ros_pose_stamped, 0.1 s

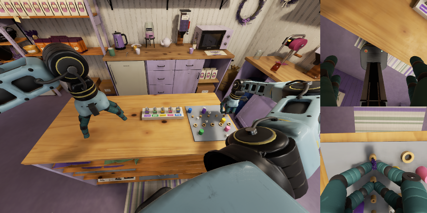R 274 -684 68, 0 0 -100, -86 51 0, 4, tips 19 -9 132, 19 12 132, -19 7 130, -19 -6 130. L 409 8 313, 0 0 -100, 0 -100 0, 112, tips 19 66 131, 19 -66 131, -19 -66 131, -19 66 131. Head -33 47. Camera 111 -38 636, 57 -37 -73, -54 -84 0
right_pose: {position: {x: 0.2744, y: -0.6839, z: 0.0677}, orientation: {x: 0.495, y: -0.869, z: 0.000, w: 0.002}}
right_gripper: {position: 0.0044}
right_thumb: {thumb_x: 0.0186, thumb_y: -0.0091, thumb_z: 0.1315}
right_index: {index_x: 0.0186, index_y: 0.0115, index_z: 0.1317}
right_middle: {middle_x: -0.0186, middle_y: 0.0066, middle_z: 0.1303}
right_ring: {ring_x: -0.0186, ring_y: -0.0060, ring_z: 0.1304}
left_pose: {position: {x: 0.4089, y: 0.0081, z: 0.3129}, orientation: {x: -1.000, y: 0.000, z: -0.001, w: 0.000}}
left_gripper: {position: 0.1117}
left_thumb: {thumb_x: 0.0186, thumb_y: 0.0661, thumb_z: 0.1310}
left_index: {index_x: 0.0186, index_y: -0.0661, index_z: 0.1310}
left_middle: {middle_x: -0.0186, middle_y: -0.0661, middle_z: 0.1310}
left_ring: {ring_x: -0.0186, ring_y: 0.0661, ring_z: 0.1310}
head: {pan: -0.575, tilt: 0.821}

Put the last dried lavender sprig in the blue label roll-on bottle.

right_pose: {position: {x: 0.2742, y: -0.6841, z: 0.0779}, orientation: {x: 0.495, y: -0.869, z: -0.001, w: 0.002}}
right_gripper: {position: 0.0000}
right_thumb: {thumb_x: 0.0186, thumb_y: -0.0040, thumb_z: 0.1297}
right_index: {index_x: 0.0186, index_y: 0.0033, index_z: 0.1288}
right_middle: {middle_x: -0.0186, middle_y: 0.0015, middle_z: 0.1284}
right_ring: {ring_x: -0.0186, ring_y: -0.0010, ring_z: 0.1284}
left_pose: {position: {x: 0.4088, y: 0.0079, z: 0.3129}, orientation: {x: -1.000, y: -0.001, z: -0.001, w: 0.001}}
